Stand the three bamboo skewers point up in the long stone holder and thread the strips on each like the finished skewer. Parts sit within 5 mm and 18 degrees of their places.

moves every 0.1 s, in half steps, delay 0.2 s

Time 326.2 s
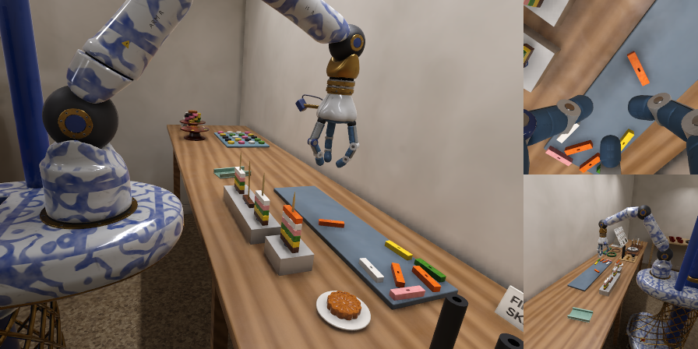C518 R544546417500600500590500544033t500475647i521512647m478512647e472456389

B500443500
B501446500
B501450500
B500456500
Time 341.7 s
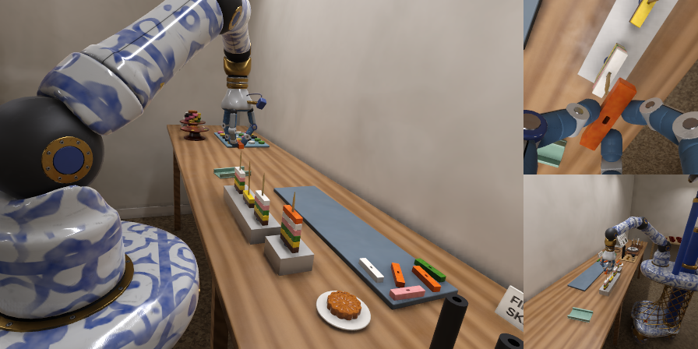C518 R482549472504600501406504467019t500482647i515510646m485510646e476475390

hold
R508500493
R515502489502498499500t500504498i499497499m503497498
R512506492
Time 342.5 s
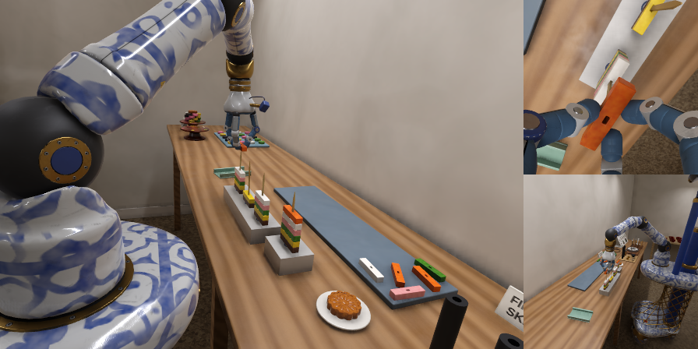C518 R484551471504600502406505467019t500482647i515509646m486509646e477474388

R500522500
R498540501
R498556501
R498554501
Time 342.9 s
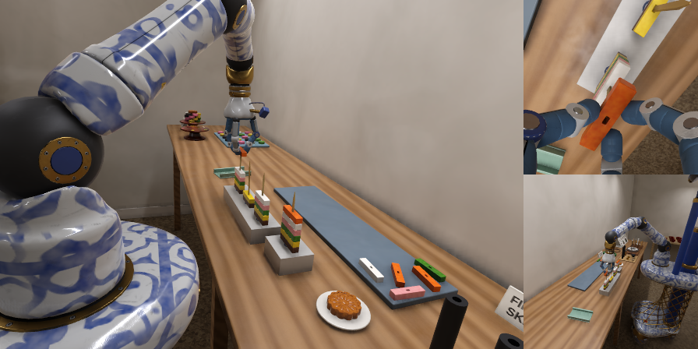C518 R484557470504600502406505467019t500482647i515510646m486509646e478476389

R500540500
R500520500
hold
hold
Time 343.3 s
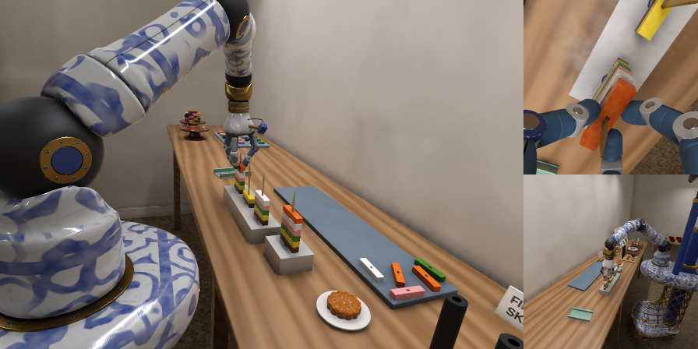C518 R484566471504600502406504467019t500482647i514510646m486509646e479479391

hold
R499500498t500503499i499498499m502498499
R499502498t500501500i499499500m501499500
R500502500t500499500i501500500m499500500
Ri501501500m499501500
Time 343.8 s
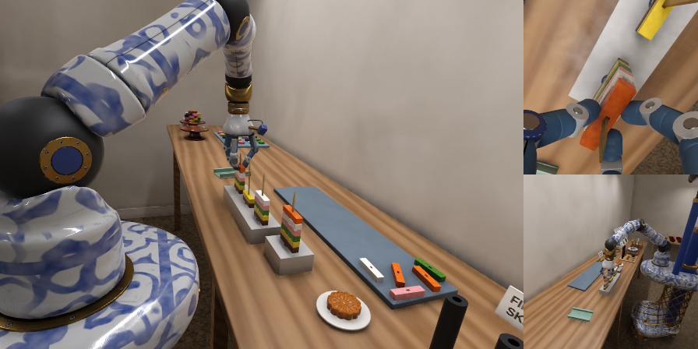C518 R484566470504600502406505467019t500481647i515510646m486509646e479479391

R500496500t500498500i502501500m498501500
R500490500t500498500i502501500m498501500
R500474500t500497500i503502500m497502500
R501456497t500497499i503501500m497501500
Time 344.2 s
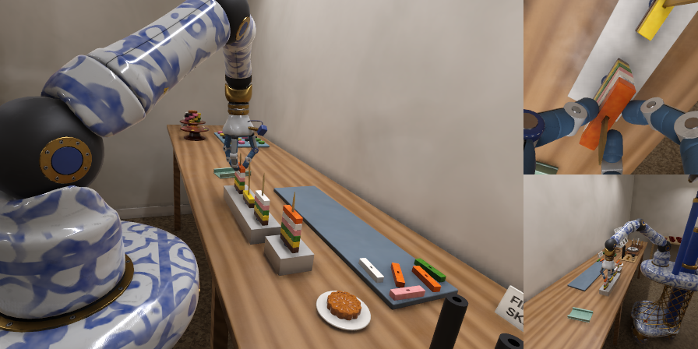C518 R484565471504600502406505467023t500479647i516511646m484511646e479478391

R504428494500502500500m497501500
R515410487501504502500i502500501
R543434458499504503500
R575470429498504501500m499500500
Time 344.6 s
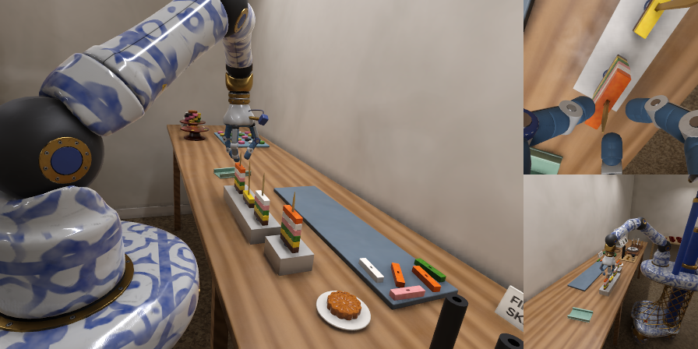C518 R485551469504600503405504468029t500476646i519512646m481512646e478473387

R592494415498504501500i501500500
R593502412498504501500
R591510413499504503500
R591516413499504503500
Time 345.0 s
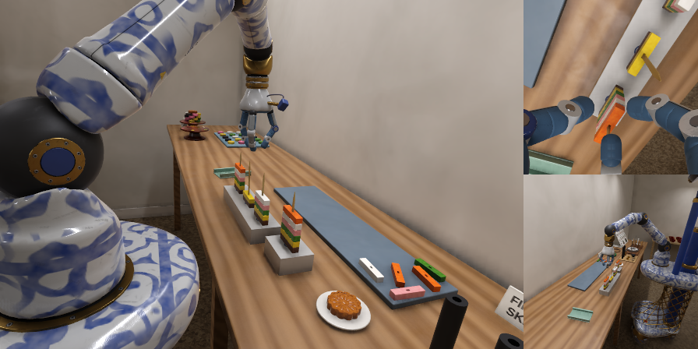C518 R503548453503600502404504471031t500476646i520512647m480512646e484466374

R590522416498504501500
R590526416498504501500
R588532416498504501500
R589538418498504501500
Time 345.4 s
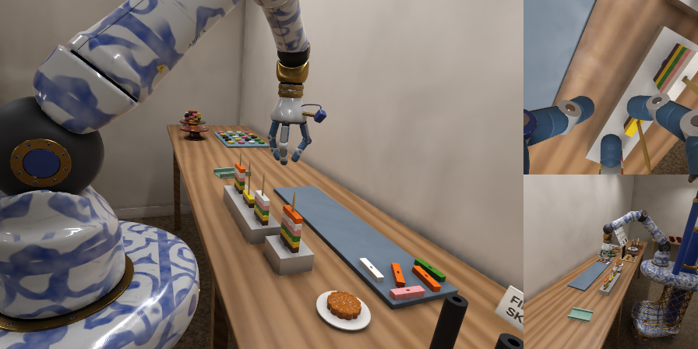C518 R521552437502600502404503473031t500476646i520512647m480512646e491464362

R587540419498504501500
R587540419500506500500
R586538417
R588538416500504500500
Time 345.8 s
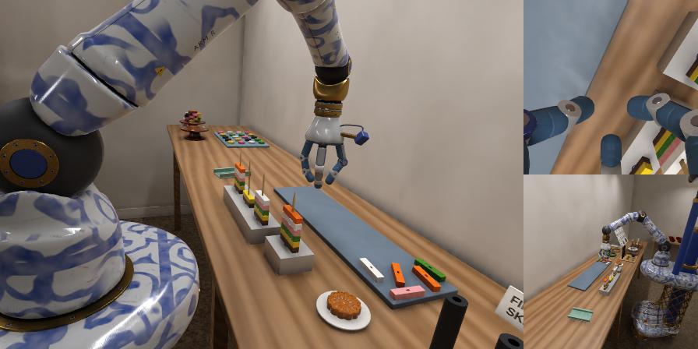C518 R540560419501600501403501476031t500476646i520512647m480512646e499467353

R587538419498504501500
R587540419498504501500
R587540419500504500500
R588538421500504500500
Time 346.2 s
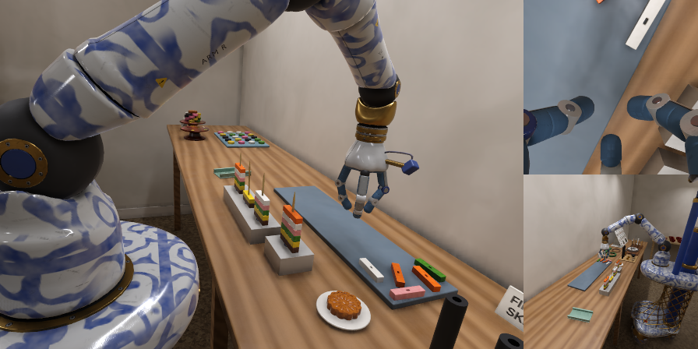C518 R559568401500600501402500479031t500476646i520512647m480512646e508475346

R582536424500504500500
R572532432497504499500
R555524448
R536516467499502498500
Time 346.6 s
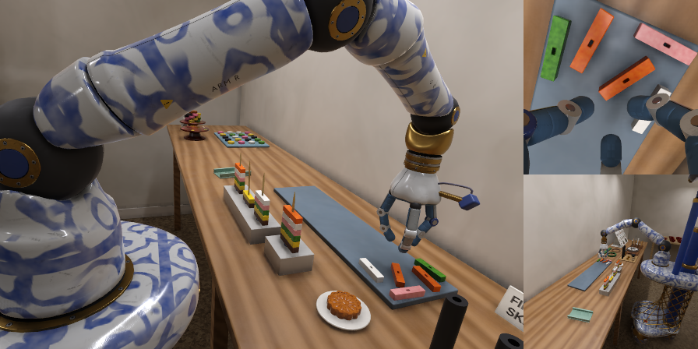C518 R578577384499600501402499482031t500476646i520512647m480512646e516486340

R516508486
R505502496
R500498500500500500500
hold
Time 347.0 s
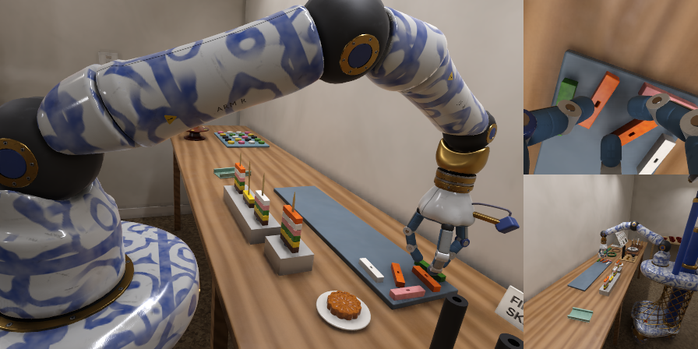C518 R584580378500600500401500483031t500476646i520512647m480512646e518490339

hold
R500512500
R501526502
R503534501
R503534501
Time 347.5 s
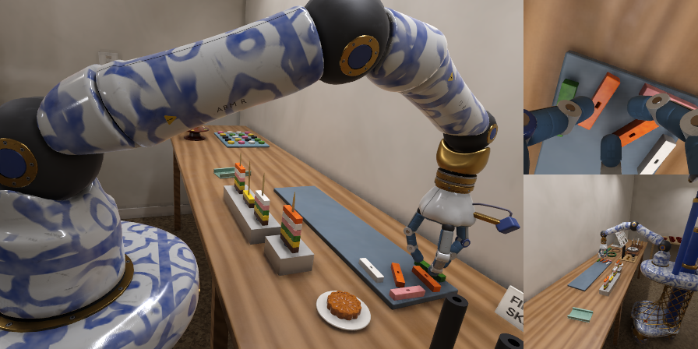C518 R585582378500600500401500483031t500476646i520512647m480512646e518492339

R500530500
R500524500
R500514500
hold
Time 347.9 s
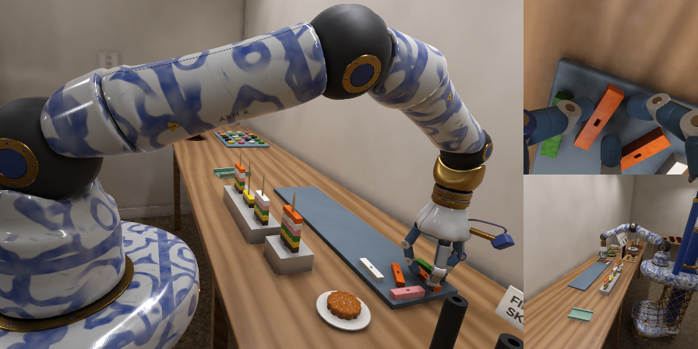C518 R585588378500600500401500483031t500476646i520512647m480512646e520495340

hold
hold
Rt500504501i495497500m503498501
hold
Rt500505500m504498500
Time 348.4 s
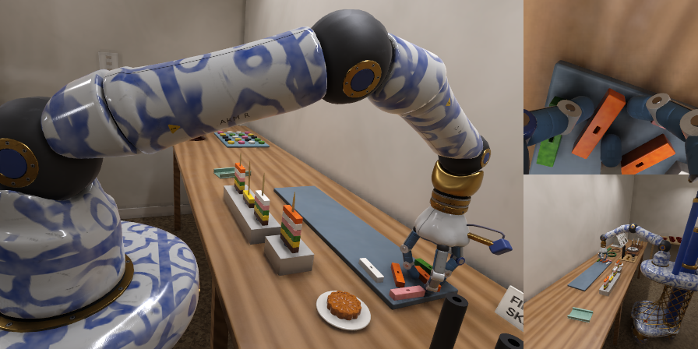C518 R585590378500600500401500483030t500477646i520512647m480512646e520495340

Rt500503499i497498499m503498499
Rt500504498i495497498m505497498
Rt500504498
R498488501
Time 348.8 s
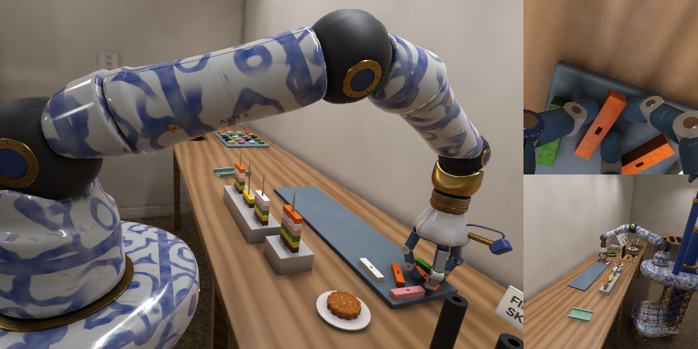C518 R585590378500600500401500483022t500481647i516509647m483510647e520495340

R498470501
R482452508500498500500i498497499
R453440524500496500500
R428436538500496500500
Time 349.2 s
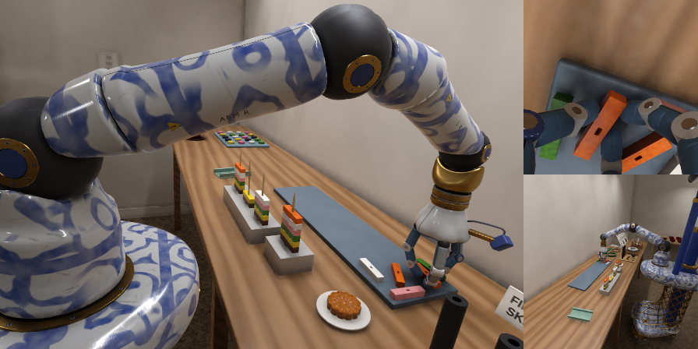C518 R584586378500600500401500483019t500481646i514509646m485509646e518491339

R412438546500496500500e454422496
R405442550500494500500
R403442551500494500500
R403444551500496500500m501497499
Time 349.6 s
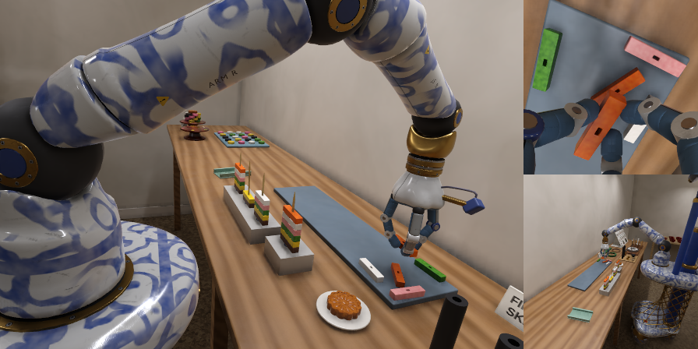C518 R568572387501600500402501480019t500481646i514509646m486509646e508474339

R401442552500496500500
R401442552500494500500
R401444552501494502500
R402452553501494502500
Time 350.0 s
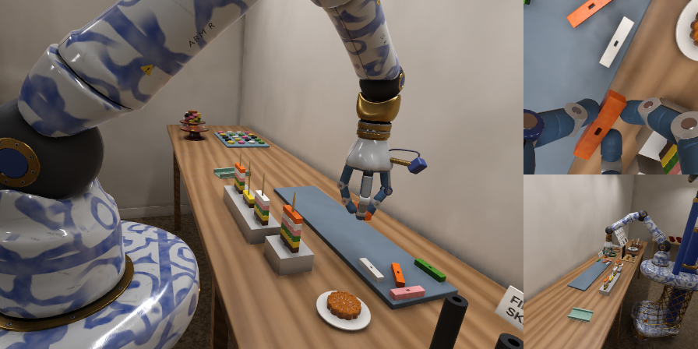C518 R547560398503600500403503476019t500481646i514509646m485509646e495461342

R398462555500494500500
R395472558500494500500
R393484558500496500500i499496499
R396494555503496501500
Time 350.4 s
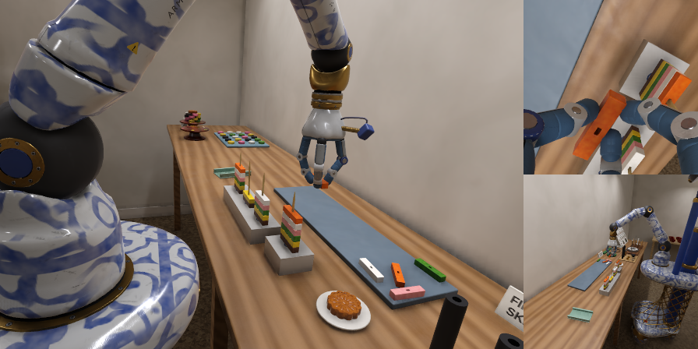C518 R523550411504600501404504471019t500481646i514509646m485509646e484453345

R405500550503494501500
R421500541
R444500529500498500500
R470500516500498500500
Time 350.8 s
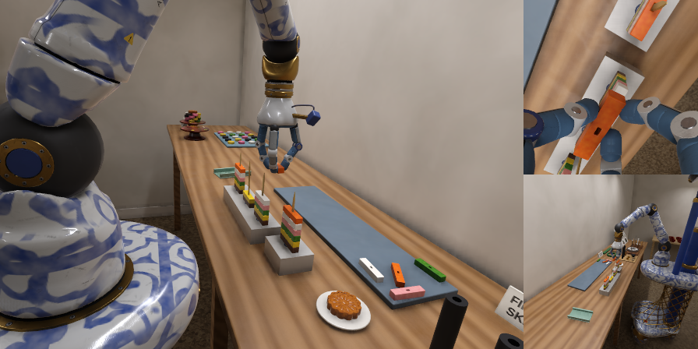C518 R502549421504600501405504468019t500481646i515508646m485509646e477451350

hold
R498500501
R500500500
hold
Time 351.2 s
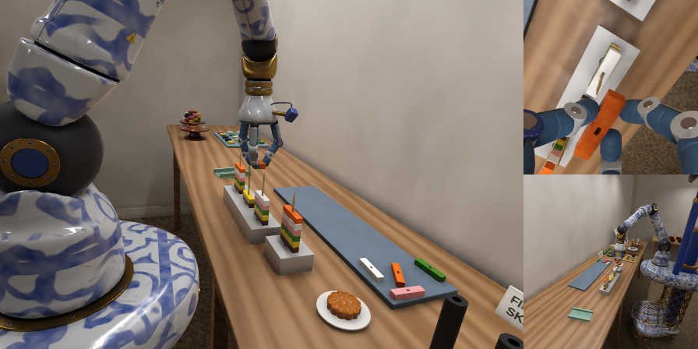C518 R498549424504600501406504467019t500481646i515508646m485509646e476451352

R505500496501500502500
R512500492499502504500
R517502488497504505500
R521502487497504505500
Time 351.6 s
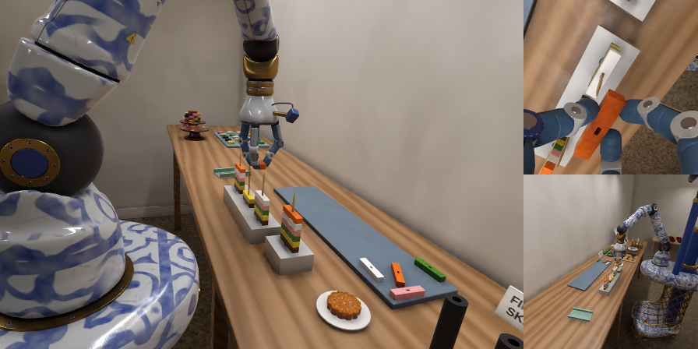C518 R499549423502600501405502468019t500481646i515508646m485509646e477451351

R516504491
R507508496i498498499m500497500
R502512499
R500512500
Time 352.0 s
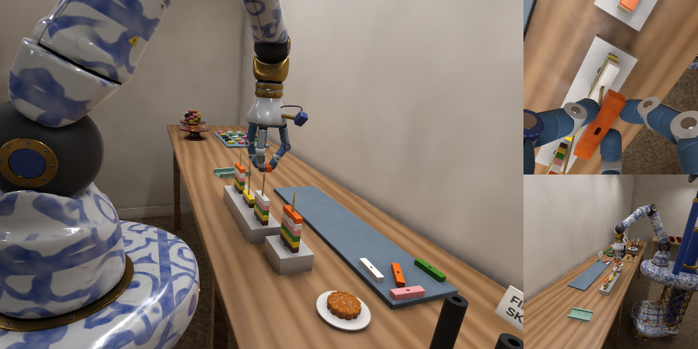C518 R502551421500600500405500469019t500481646i514508646m485509646e479452351

R500514500
R500518500
R500530500
R497550499
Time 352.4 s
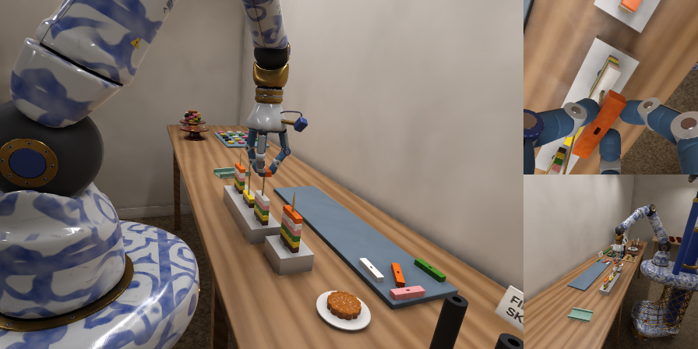C518 R502554421500600500405500469019t500481646i514508646m485508647e481453352

R497556499
R498546501
R498528501
R500512500
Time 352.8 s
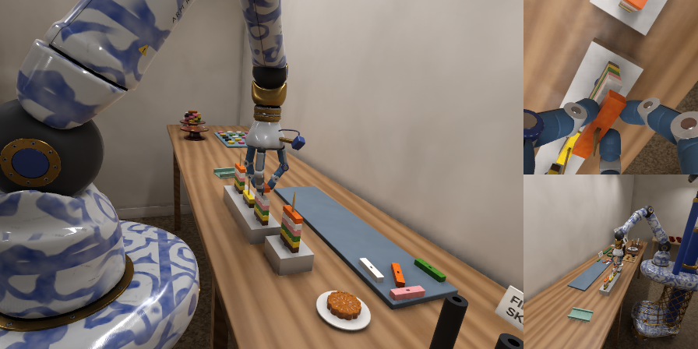C518 R501565421500600500405500469019t500481646i514508646m485508647e484456355

hold
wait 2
Rt500502499i500498499m501499499
R500502500t500499500i499500500m501500500
Ri501501500m499501500
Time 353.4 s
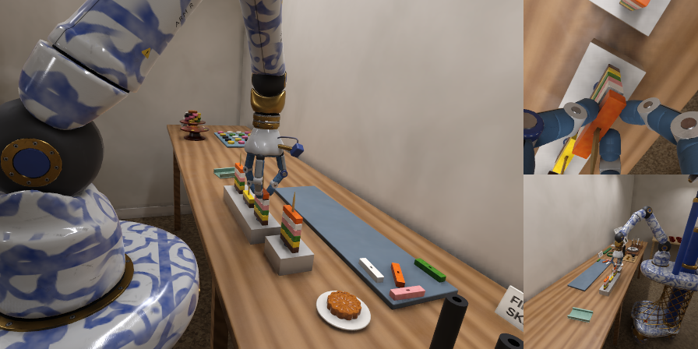C518 R502566421500600500405500469019t500481646i514508646m485508647e485457356

Rt500499500i502501500m498501500
R500496500t500498500i503501500m497501500
R500490500t500497500i503501500m497501500
R499474498500502500500t500496500i505503500m495503500
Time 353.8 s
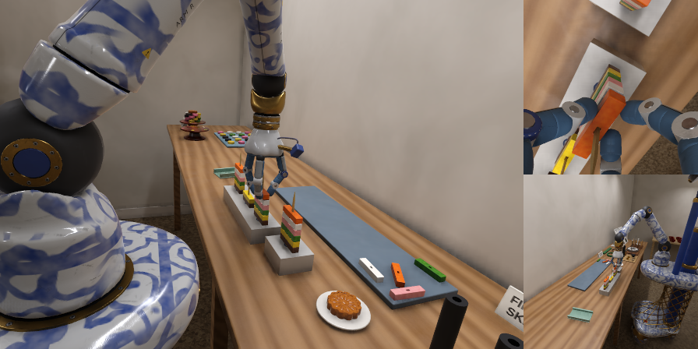C518 R502566421500600500405500469023t500479647i516510646m483509646e485457356

R499454498500508500500t500498500i505503500
R500422500500534500500t500499500
R504398499498562501500
R523400492501580502500
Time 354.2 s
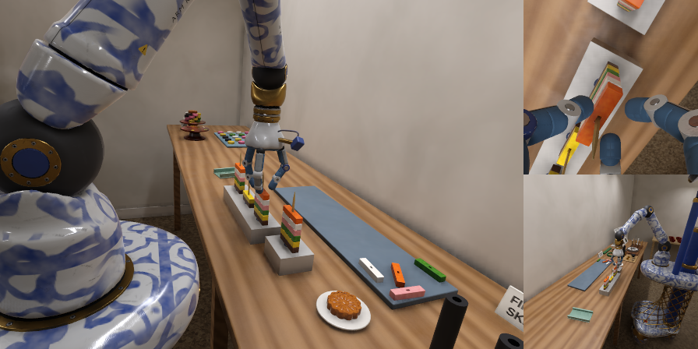C518 R502559421500600500403500475032t500475647i520512646m479512646e480453353

R549420484501592502500
R585458470500594500500
R610492462500592500500
R623508457500590500500
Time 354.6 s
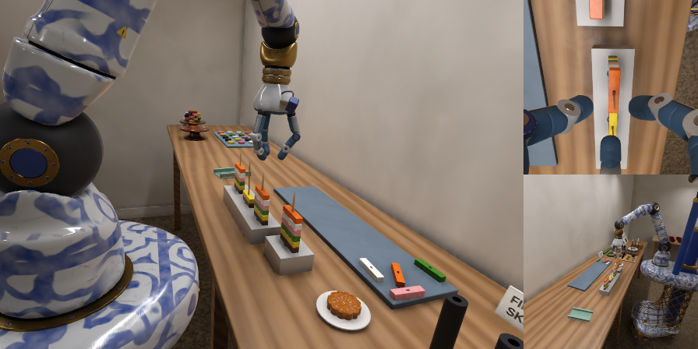C518 R509540418500600501406499535033t500475647i521513646m479512646e475449349

R625512457500590500500
R620518456500590500500
R620528456500590500500
R619542459499592498500
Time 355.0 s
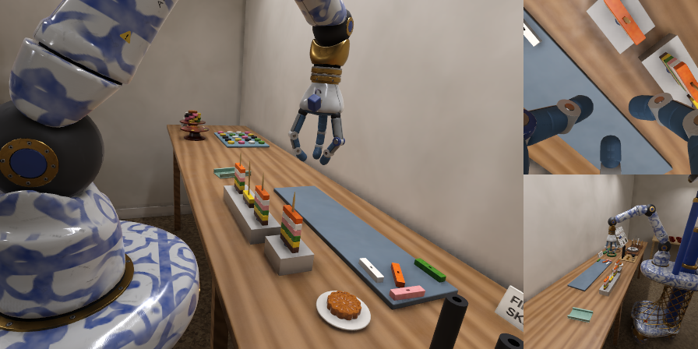C518 R535541410499600501450499586033t500475647i521513646m479512646e485455351

R613554460499592498500
R604566464501590496500
R601576467501590496500
R597582468501590496500
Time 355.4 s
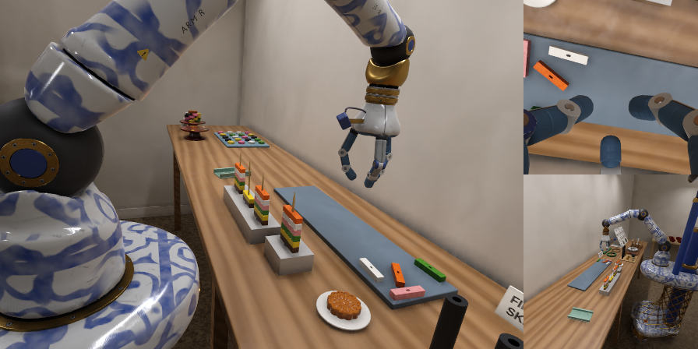C518 R560551401499600501516499599033t500475647i521513646m479512646e499467354

R595586469501588497500
R591582470499584498500
R582574473499576496500
R561556480501558496500
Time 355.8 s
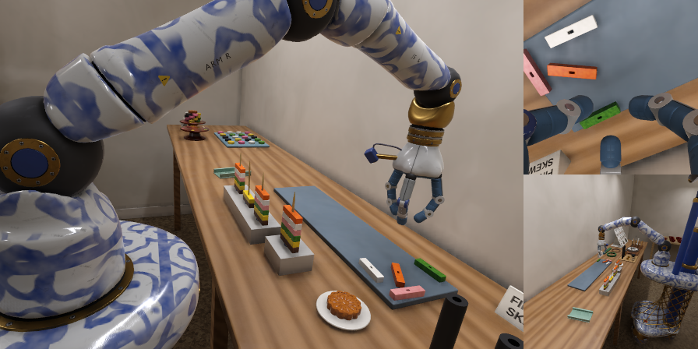C518 R581569394500600501574499568033t500475647i521513646m478512646e512487358

R540538487501538497500
R521518493501518497500
hold
R500500500
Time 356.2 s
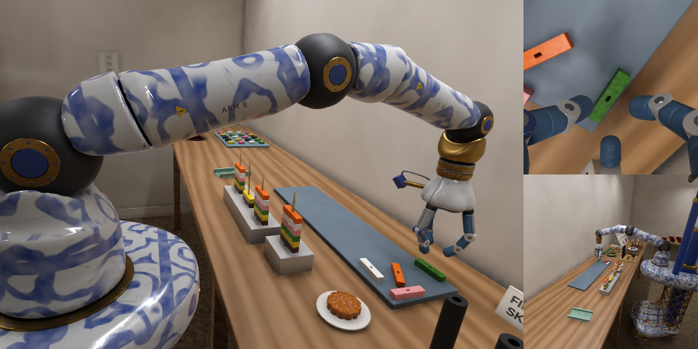C518 R593579390501600501594499535033t500475647i521513646m478512646e517502359

hold
R500502500
R500512500
R502524499500498500500
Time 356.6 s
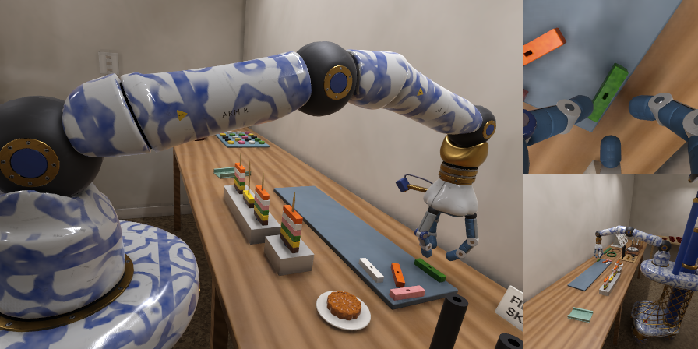C518 R593580390502600501594498534033t500475647i521513646m478512646e517501359

R503532501
R501534502
R500532500
R500524500
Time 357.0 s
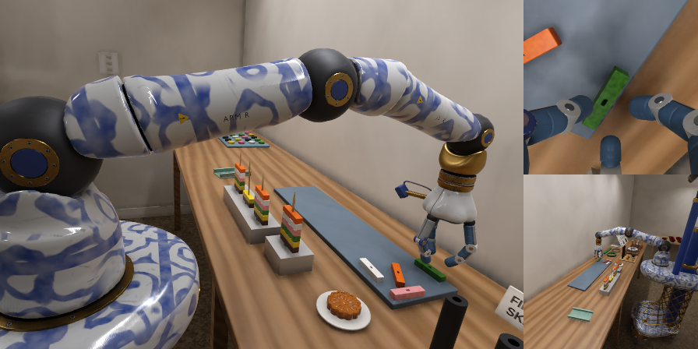C518 R593585390502600501594498535033t500475647i521513646m478512646e518505359

R500514500
hold
hold
hold
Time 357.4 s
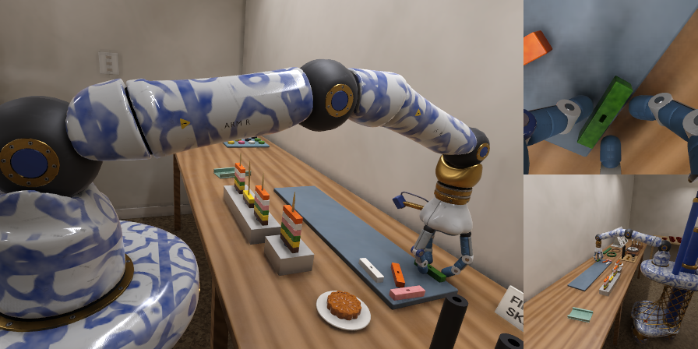C518 R593590390502600501594498535033t500475647i521513646m478512646e519507360

Rt500505500i497498500m504498500
hold
Rt500505500i497498500m504498500
Rt500504500i497498500m504498500
Ri497498500m503498500
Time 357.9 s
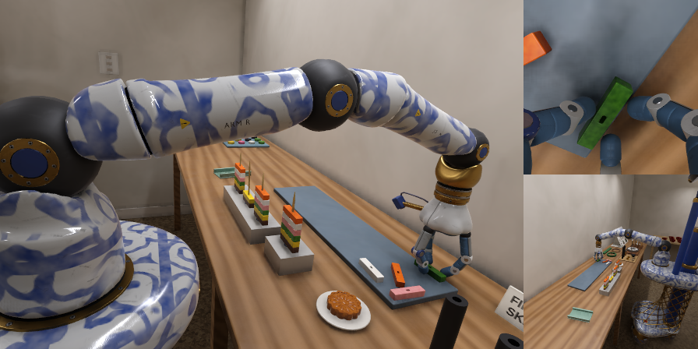C518 R593590390502600501594498535026t500480647i519511646m482511647e519507360

Rt500501500i500499500m501499500
Rt500503498i497498498m504498498
hold
R500488500t500505498i496498498m504497498
R498470501i497498500
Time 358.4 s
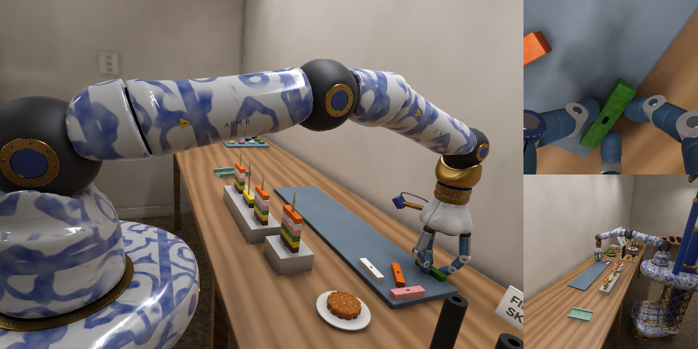C518 R593589390502600501594498535022t500482647i517510646m484510646e519507360

R482452510i498498500
R454442528
R428440543
R412444552
